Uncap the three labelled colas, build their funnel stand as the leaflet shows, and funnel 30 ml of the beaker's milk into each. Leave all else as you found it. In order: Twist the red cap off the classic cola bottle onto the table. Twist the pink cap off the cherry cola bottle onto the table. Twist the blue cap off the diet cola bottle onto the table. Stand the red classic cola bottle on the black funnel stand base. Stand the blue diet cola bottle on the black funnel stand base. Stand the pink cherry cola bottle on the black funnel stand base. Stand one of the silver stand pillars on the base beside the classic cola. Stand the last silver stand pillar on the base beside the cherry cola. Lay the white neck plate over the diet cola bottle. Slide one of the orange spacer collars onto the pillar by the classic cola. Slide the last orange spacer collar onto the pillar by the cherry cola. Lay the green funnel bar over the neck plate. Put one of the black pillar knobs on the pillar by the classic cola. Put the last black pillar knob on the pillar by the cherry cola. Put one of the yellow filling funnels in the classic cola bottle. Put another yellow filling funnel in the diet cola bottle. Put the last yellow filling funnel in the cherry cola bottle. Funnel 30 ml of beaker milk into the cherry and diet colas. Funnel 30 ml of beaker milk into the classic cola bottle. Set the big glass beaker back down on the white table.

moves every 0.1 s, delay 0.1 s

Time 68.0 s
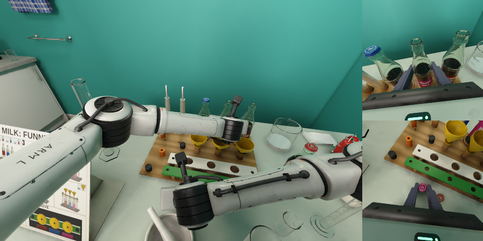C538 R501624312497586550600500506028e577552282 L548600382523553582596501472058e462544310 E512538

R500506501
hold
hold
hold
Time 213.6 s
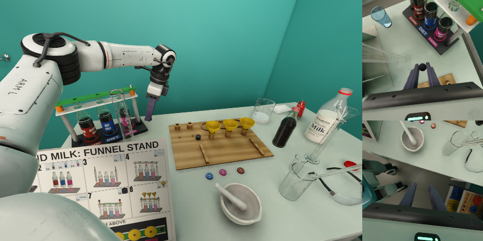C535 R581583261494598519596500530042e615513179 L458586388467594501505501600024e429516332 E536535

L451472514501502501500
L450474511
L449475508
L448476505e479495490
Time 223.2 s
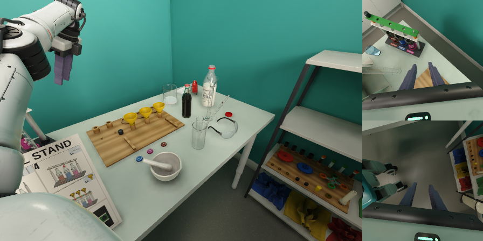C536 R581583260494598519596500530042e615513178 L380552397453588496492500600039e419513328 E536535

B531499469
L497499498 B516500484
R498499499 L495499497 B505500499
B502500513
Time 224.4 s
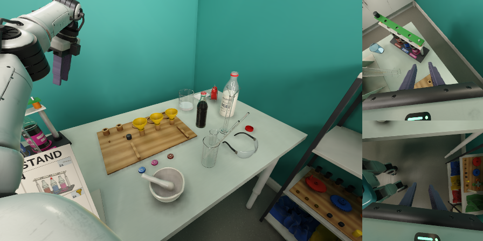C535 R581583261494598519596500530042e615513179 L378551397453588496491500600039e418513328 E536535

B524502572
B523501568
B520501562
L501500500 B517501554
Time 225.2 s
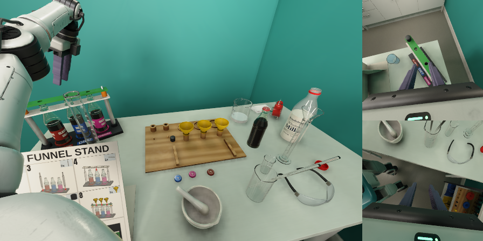C536 R581583261494598519596500530042e615513179 L378552397453588496491500600039e419513328 E536535

R500499498
hold
L500500500
hold
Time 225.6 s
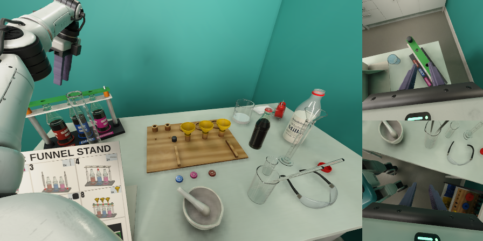C535 R581583261494598519596500530042e615513179 L379552397453588496491500600039e419513328 E536535

hold
hold
E501500
E513500
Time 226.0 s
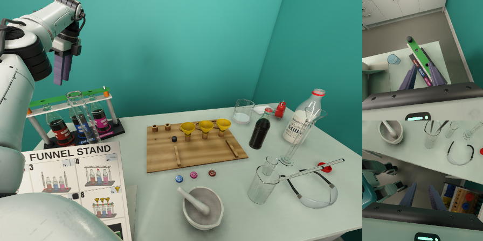C535 R581583260494598519596500530042e615513179 L379552397453588496491500600039e420513328 E536535

E528500
E535500
E526500
hold
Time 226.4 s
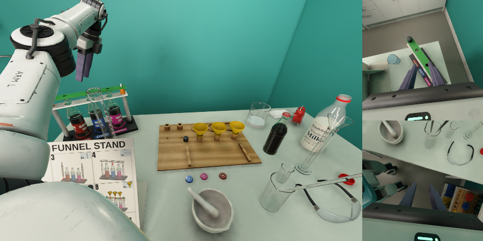C535 R584583250496598520598500518042e609513165 L400552410453588502503500600039e432513337 E543535

hold
hold
hold
hold
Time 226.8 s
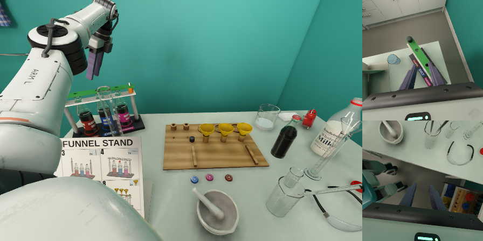C535 R585583249497598520599500516042e608513163 L403552412453588502505500600039e434513338 E544535

hold
L502501500500501500500
L504501500500503501507
L508503500500506503500
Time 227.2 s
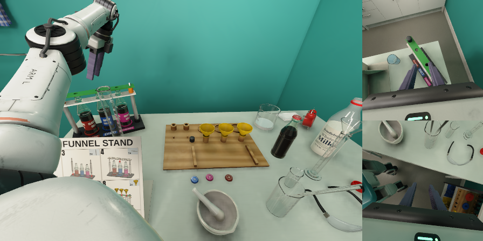C535 R585583249497598520599500516042e608513163 L404552412452588503507500600039e431513337 E544535

L515506500500509504500
L521510499501513504500
L526513498501516505500
L532516496501518505500
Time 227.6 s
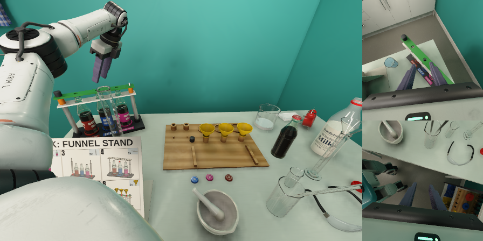C535 R585583249497598520599500516042e608513163 L413556411448584514526500597046e420516334 E544535

L538520495501520504500
L542523494502522504500e484519497
L544525493502523504500e487517497
L546527492501523502500
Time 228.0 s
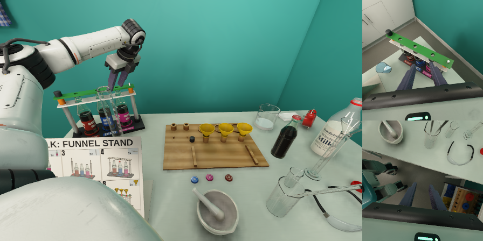C535 R585583249497598520599500516042e608513163 L431566408449579534556500583046e413523332 E544535

L548529490501524501500
L549530489500524501500
L550530489500523500500
L550531488499522500500e504509504
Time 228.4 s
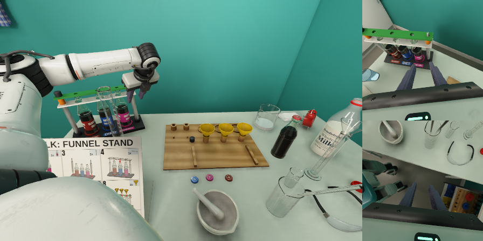C535 R585583249497598520599500516042e608513163 L452579403463577551581500558046e411526332 E544535

L550531487499521499500e506509505
L550531486498521498500
L551530486497521498500
L551530485497521499500
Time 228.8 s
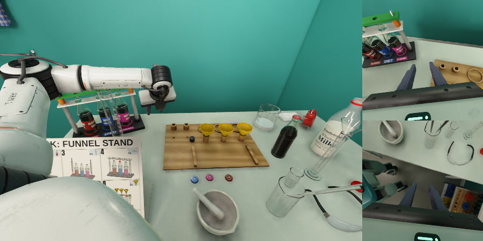C535 R585583249497598520599500516042e608513163 L474592397482579558595500530046e416528335 E544535

L551530485496520499500
L550529485495519499500
L550529485495519499500
L548528485495518499500
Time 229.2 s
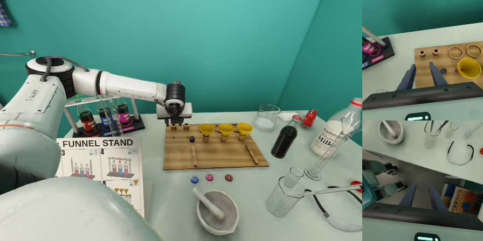C535 R585583249497598520599500516042e608513163 L497605390499583556600501500046e426529339 E544535

L544524486494516500500e526499508
L533517490495512500500e523499506
L521511494497507500500e513498503
L510505497e504500501
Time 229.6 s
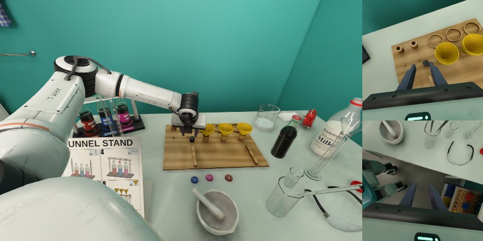C535 R585583249497598520599500516042e608513163 L511614385508586550598501482046e436528342 E544535

L502500500499501499500e500501500
hold
hold
L500500500
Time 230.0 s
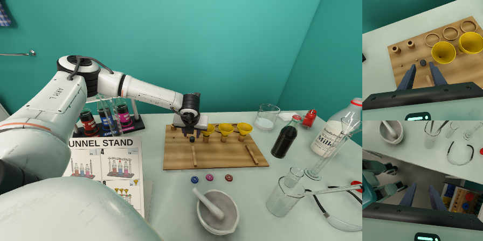C535 R585583249497598520599500516042e608513163 L512614385509587549598500481046e436529342 E544535

hold
hold
hold
hold
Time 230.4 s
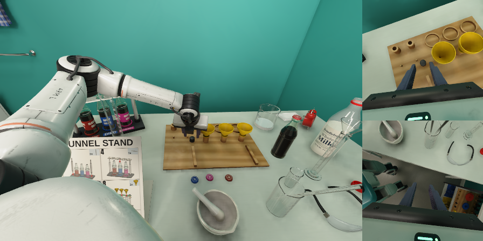C535 R585583249497598520599500516042e608513163 L512614385510587549598500481046e436529342 E544535

hold
L501500501
hold
hold
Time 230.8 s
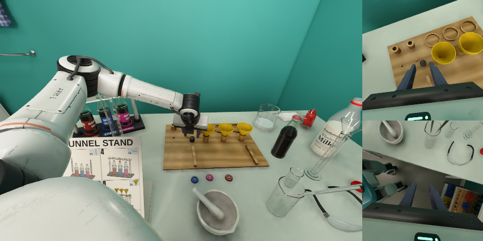C535 R585583249497598520599500516042e608513163 L512614385510587549598500481046e436529342 E544535

hold
L500503501
L501507503
L502514506501501501500
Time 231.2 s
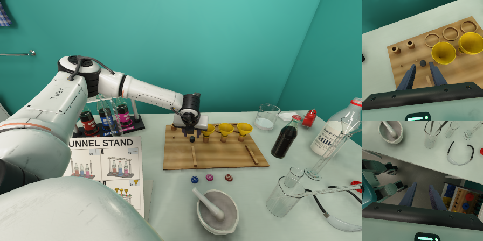C535 R585583249497598520599500516042e608513163 L513615386510587549598500481046e437529342 E544535

L502519509
L502519510
L502516509
L501511506
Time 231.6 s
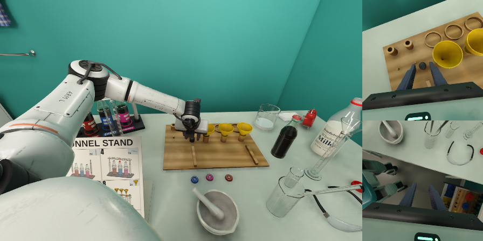C535 R585583249497598520599500516042e608513163 L514623390509586549598501480046e441532343 E544535

L500506503
hold
hold
L500500500500500500466
